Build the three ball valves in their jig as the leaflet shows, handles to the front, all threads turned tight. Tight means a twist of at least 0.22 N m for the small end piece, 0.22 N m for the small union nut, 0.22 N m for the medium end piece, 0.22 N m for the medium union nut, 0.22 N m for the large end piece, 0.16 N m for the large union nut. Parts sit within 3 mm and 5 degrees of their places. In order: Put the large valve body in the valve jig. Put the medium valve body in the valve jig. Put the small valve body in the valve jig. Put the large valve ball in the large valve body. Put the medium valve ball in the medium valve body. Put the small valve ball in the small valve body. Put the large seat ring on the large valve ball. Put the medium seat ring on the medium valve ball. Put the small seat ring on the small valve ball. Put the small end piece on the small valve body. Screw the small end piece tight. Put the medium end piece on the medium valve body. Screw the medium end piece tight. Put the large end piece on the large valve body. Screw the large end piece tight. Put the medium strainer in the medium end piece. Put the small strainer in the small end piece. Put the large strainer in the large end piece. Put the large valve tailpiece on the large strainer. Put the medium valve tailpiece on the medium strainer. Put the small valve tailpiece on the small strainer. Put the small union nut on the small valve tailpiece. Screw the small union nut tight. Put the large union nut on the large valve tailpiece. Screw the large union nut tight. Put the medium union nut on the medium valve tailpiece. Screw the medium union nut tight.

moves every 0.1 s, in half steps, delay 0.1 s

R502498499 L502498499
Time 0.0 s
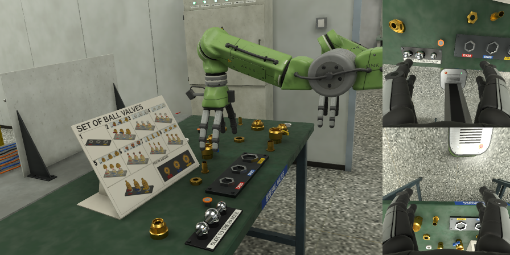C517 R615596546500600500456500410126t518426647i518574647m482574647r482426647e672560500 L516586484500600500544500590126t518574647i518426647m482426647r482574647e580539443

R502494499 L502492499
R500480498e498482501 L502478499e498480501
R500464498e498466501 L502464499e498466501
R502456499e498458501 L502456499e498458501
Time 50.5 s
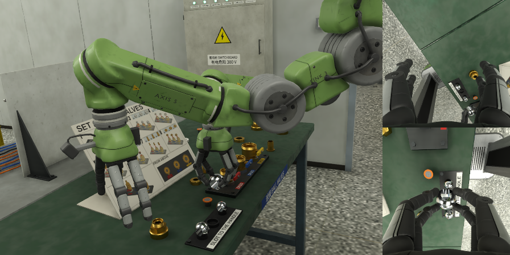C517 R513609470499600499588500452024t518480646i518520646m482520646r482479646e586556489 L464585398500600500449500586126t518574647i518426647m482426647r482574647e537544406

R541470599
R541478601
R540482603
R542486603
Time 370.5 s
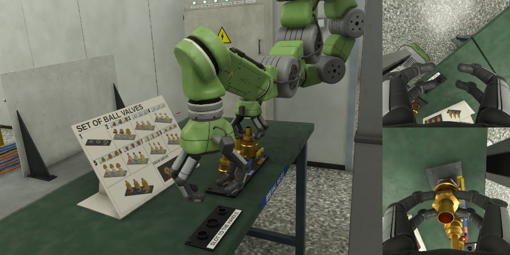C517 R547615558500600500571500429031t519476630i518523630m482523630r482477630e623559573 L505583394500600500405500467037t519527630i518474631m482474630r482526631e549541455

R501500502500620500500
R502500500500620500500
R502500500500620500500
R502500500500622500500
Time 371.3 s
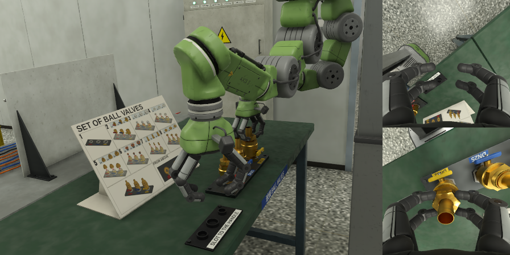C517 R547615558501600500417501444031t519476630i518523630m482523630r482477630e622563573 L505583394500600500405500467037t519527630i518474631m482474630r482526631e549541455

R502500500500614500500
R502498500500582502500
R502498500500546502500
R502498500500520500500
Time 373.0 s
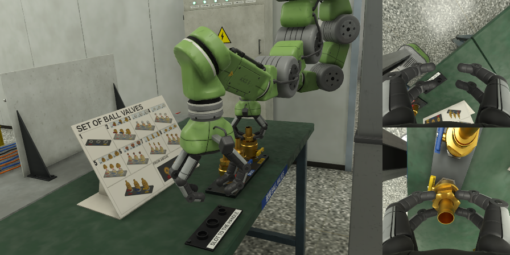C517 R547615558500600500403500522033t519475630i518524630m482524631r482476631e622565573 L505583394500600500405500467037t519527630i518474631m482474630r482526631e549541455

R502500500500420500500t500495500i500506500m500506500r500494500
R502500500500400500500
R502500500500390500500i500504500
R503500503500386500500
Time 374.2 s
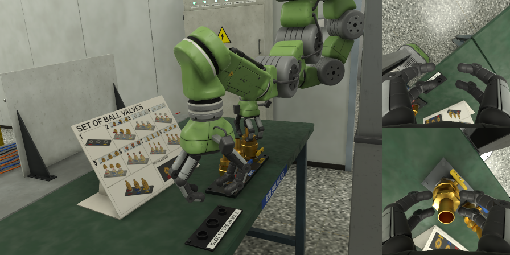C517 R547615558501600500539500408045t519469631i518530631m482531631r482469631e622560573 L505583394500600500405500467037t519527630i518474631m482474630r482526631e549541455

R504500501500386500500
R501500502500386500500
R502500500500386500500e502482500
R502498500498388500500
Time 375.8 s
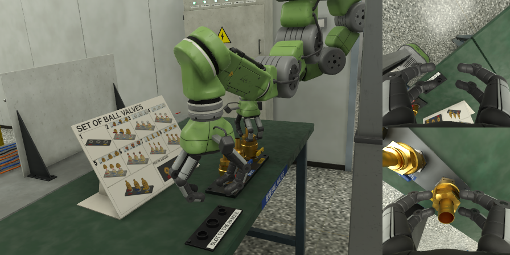C517 R547615558500600500474500596045t519469631i518530631m482531631r482469631e623550573 L505583394500600500405500467037t519527630i518474631m482474630r482526631e549541455

Rt500504500i500495500m500494500r500506500
Rt500510500m500490500r500510500
R502498500t500506500i500495500m500495500r500505500
R502498500502502500500t500504500i500495500m500495500r500505500
Rt500496500i500495500m500500499r500503500
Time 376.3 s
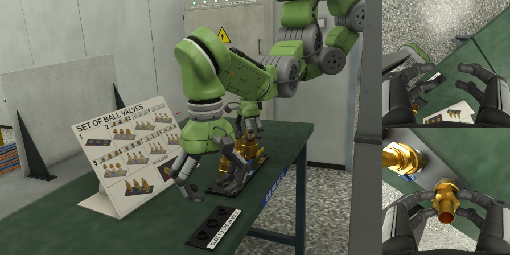C517 R547614558500600500474501597034t519476631i518526631m482524631r482476631e623550573 L505583394500600500405500467037t519527630i518474631m482474630r482526631e549541455

R502500500500502500500t500498499i500498499m500497499r500502499
Rt500502498i500495497m500492497r500506497
R502500500500508502500t500507497i500490495m500488495r500511495
R502500500500532502500t500507497i500489495m500487494r500512494
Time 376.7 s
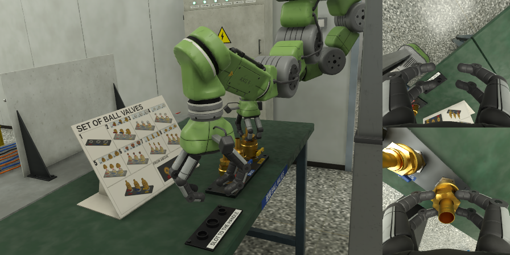C517 R547615558500600500475500597033t519474630i518523630m482524631r482477630e623550573 L505583394500600500405500467037t519527630i518474631m482474630r482526631e549541455

R502500500500562500500m500487494r500513494
R502500500500590500500
R502500500500610500500t500504498i500490496m500488495r500511495
R502500500500618500500t500505497i500489495m500487494r500513494
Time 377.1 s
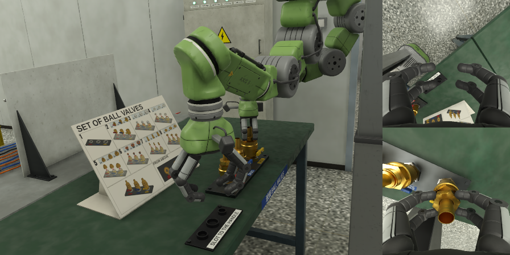C517 R547615558500600500516500599031t519476630i518523630m482523630r482477630e623552573 L505583394500600500405500467037t519527630i518474631m482474630r482526631e549541455

R502500500500620500500
R502500500502620500500t500505498
R502500500502622500500
R502500500500622500500
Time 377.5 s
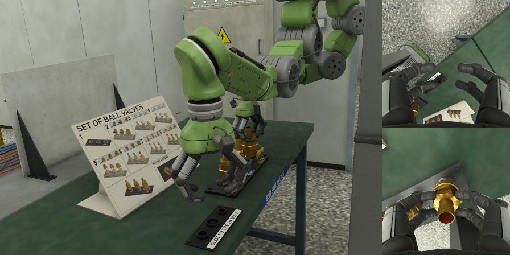C517 R547615558500600500586500551031t519476629i518523630m482523630r482477630e623555573 L505583394500600500405500467037t519527630i518474631m482474630r482526631e549541455

R502500500500616500500
R502500500500600500500
R502500500500580500500
R502500500500566500500
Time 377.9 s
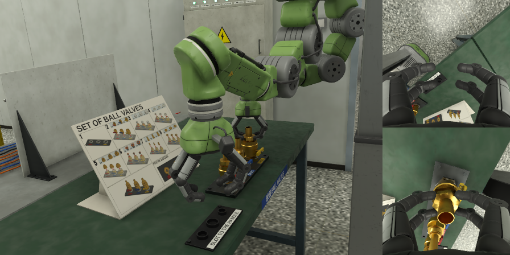C517 R547615558500600500596500472031t519476630i518523630m482523630r482477630e623558573 L505583394500600500405500467037t519527630i518474631m482474630r482526631e549541455

R502500500500560500500
R502500500500558498500t500504498i500491496m500489495r500511495
R502500500500554498500t500503499i500493497m500490496r500509496
R502500500500542500500t500504498i500491496m500489495r500511495
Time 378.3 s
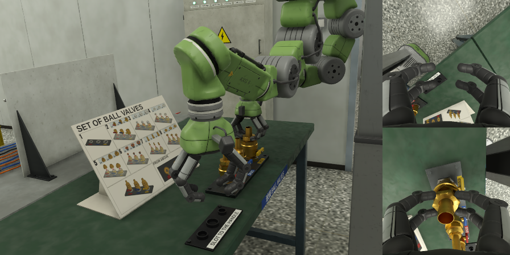C517 R547615558500600500573500432031t519476630i518523630m482523630r482477630e623559573 L505583394500600500405500467037t519527630i518474631m482474630r482526631e549541455

R502500500500528500500t500505498i500490496m500488495r500512495
R502500500500494500500i500489495m500487494
R502500500500486500500
Rr500513494
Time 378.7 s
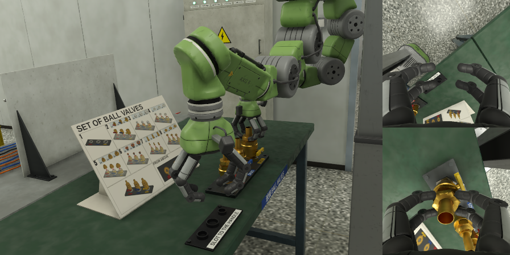C517 R547615558500600500561500421031t519476630i518523630m482523630r482477630e622559573 L505583394500600500405500467037t519527630i518474631m482474630r482526631e549541455

hold
hold
R501496502500504500500t499504498i500491496m500490495r500511495
R501494502498506500500
R502494500498508500500m500489495
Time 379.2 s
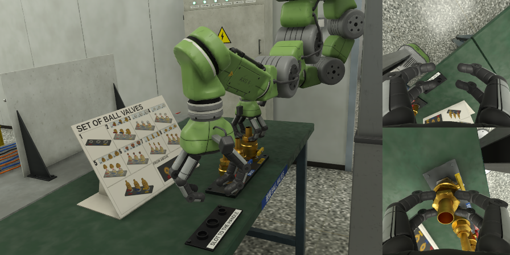C517 R547615558500600501562500422031t519476630i518523630m482523630r482477630e622559573 L505583394500600500405500467037t519527630i518474631m482474630r482526631e549541455

R502494500500508500500t500506497i500489495m500488494r500513494
R502494500500508500500t500506498
R502494500500510502500
R502494500500512502500
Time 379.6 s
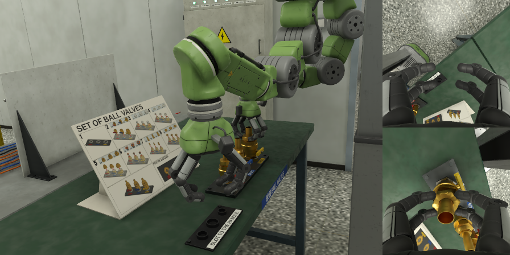C517 R547615558501600500558500419031t518475630i518523630m482523630r482477630e622560573 L505583394500600500405500467037t519527630i518474631m482474630r482526631e549541455

R502496500500512500500
R502496500500510500500
R502500500500498500500
hold
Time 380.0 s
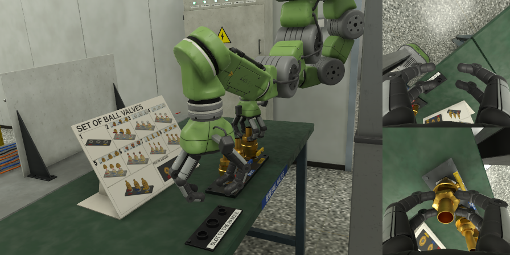C517 R547615558500600500554500416032t518475630i518523630m482523630r482477631e622560573 L505583394500600500405500467037t519527630i518474631m482474630r482526631e549541455

hold
hold
hold
R504496501t500505498i500492497m500491497r500509496
R504494501t500501499i500498499m500497499r500503499
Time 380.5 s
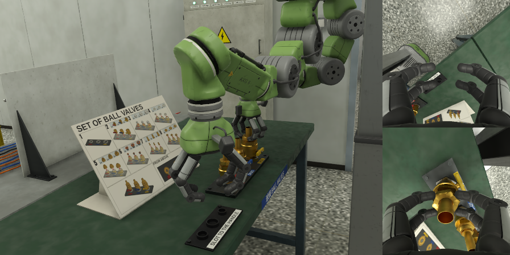C517 R547615558500600500555500417032t518475630i518523630m482523630r482477631e622560573 L505583394500600500405500467037t519527630i518474631m482474630r482526631e549541455

R502492500498502501500t500499500i500501500m500501500r500499500
R502490500t500498500i500502500m500502500
R501478502t500498500i500503500m500502500r500498500
R504466501t500497500i500503500m500503500r500497500
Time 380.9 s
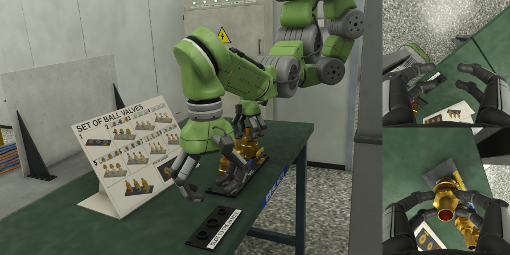C517 R547613557500600499554500416034t518473630i518524630m482524631r482476631e623560573 L505583394500600500405500467037t519527630i518474631m482474630r482526631e549541455

R502452500t500495500i500506500m500506500r500493500
R500444506t500496500i500506500m500506500
R497448530500496500500
R491460560500492500500
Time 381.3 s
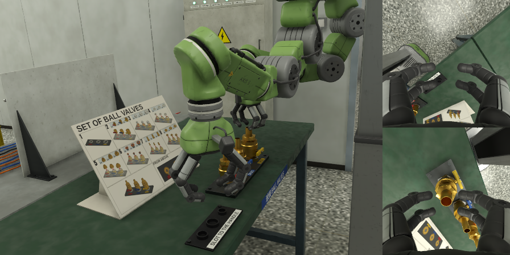C517 R547603558499600499555500416045t518469630i518530631m482530631r482470631e622557573 L505583394500600500405500467037t519527630i518474631m482474630r482526631e549541455

R486474596500490498500
R482484621502486499500
R481492633502482500500
R480500635502480500500
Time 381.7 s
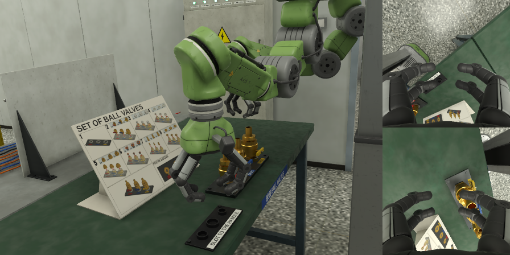C517 R544598579500600499562499421047t518468630i518531631m482531631r482469631e619553572 L506583394500600500405500467037t519527630i518474631m482474630r482526631e549541455

R480508637502480500500
R478512637502480500500
R478518637502478500500
R480524637502478500500
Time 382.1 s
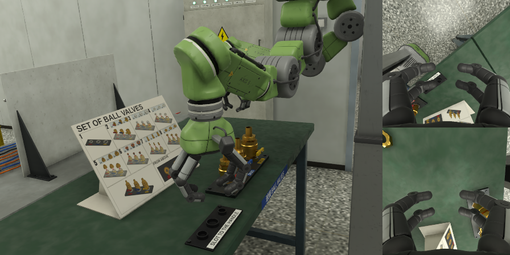C517 R539599608500600498573499431047t518468630i518531631m482531631r482469631e609551576 L505583394500600500405500467037t519527630i518474631m482474630r482526631e549541454

R480530635504478501500
R479536633504478501500
R480544629501480502500
R481552625501482502500
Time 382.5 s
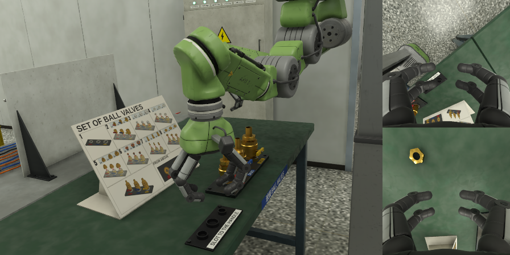C517 R535606636501600498583498444047t518468630i518531631m482531631r482469631e597550588 L505583394500600500405500467037t519527630i518474631m482474630r482526631e549541455

R483562617503482503500
R484568605503484503500
R489564578503490503500
R494550550503494503500
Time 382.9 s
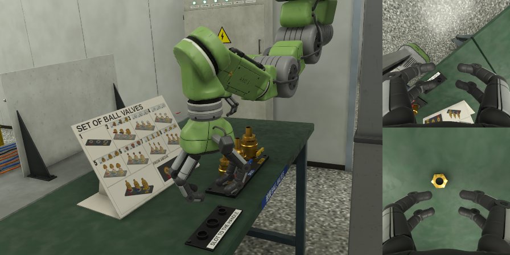C517 R532620659501600498589499454047t518468630i518531631m482531631r482469631e586547604 L505583395500600500405500467037t519527630i518474631m482474630r482526631e549541454

R496528524
hold
R500500498502500500500
hold
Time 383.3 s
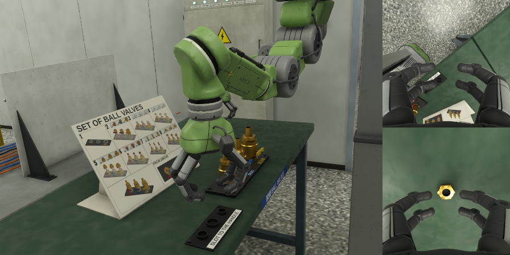C517 R531625664500600499590500456047t518468630i518531631m482531631r482469631e583545610 L505583395500600500405500467037t519527630i518474631m482474630r482526631e549541454

hold
hold
hold
R502500500
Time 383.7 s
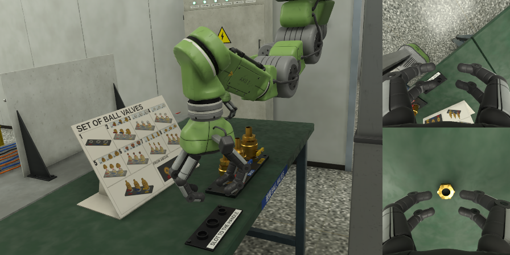C517 R531625664500600499590500456047t518468630i518531631m482531631r482469631e583545610 L505583394500600500405500467037t519527630i518474631m482474630r482526631e549541454

R502502500
hold
hold
hold
R502514500502498500500t500500501r500501500
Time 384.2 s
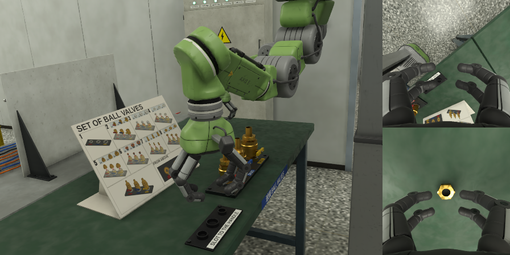C517 R531625664500600499590500456047t518468630i518531631m482531631r482469631e582545610 L505583394500600500405500467037t519527630i518474631m482474630r482526631e549541454

R502532500t500502501i500496499m500496499r500505499
R502544499t500501500i500498500m500498500r500503500
R502548500i500498499m500497499r500502499
R502542500t500505498i500492498m500492498r500507498
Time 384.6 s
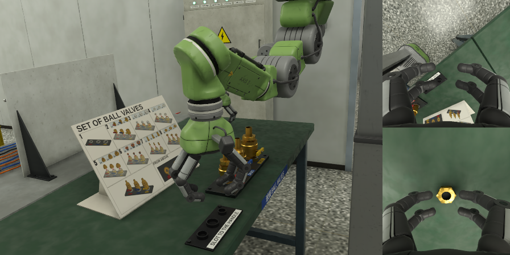C517 R531631664500600500590500457043t518469631i518529630m482529630r482472630e582546611 L505583394500600500405500467037t519527630i518474631m482474630r482526631e549541454

R502528500t500502500i500499500m500499500r500499500
R502512500t500502500i500500501r500499501
R504504499
hold
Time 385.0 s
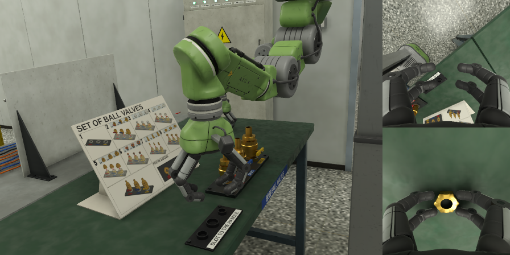C517 R530638664500600500590500457038t518472630i518526630m482526630r482474630e580546612 L505583395500600500405500467037t519527630i518474631m482474630r482526631e549541454

Rr500499500
hold
hold
Rt500505500i500495500m500495500r500505500
Rm500490500r500507500
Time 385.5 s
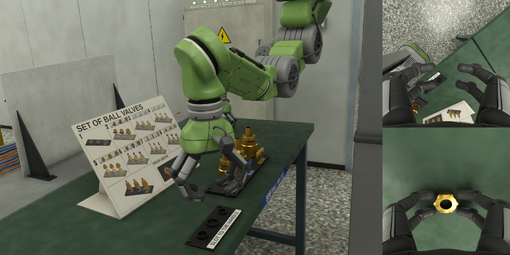C517 R531638664500600500590500457039t518472630i518527630m482527630r482472631e580546612 L505583394500600500405500467037t519527630i518474631m482474630r482526631e549541454

R502498500i500495500m500495500r500505500
Rt500502500i500495500m500495500r500505500
Rt500502500i500495500m500497500r500505500
R502498500
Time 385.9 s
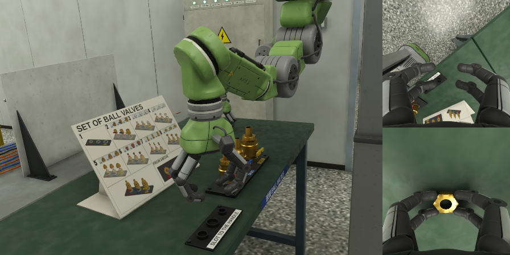C517 R531638664500600500590500457028t518477631i518521630m482521630r482478631e580546612 L505583394500600500405500467037t519527630i518474631m482474630r482526631e549541454

R502496500t500503500i500499500m500501500r500500499
R502494500t500499500i500499500m500499500r500502499
R502488500t500502499i500495498m500494498r500506497
R502476499500498500500t500504497i500490495m500489495r500510495
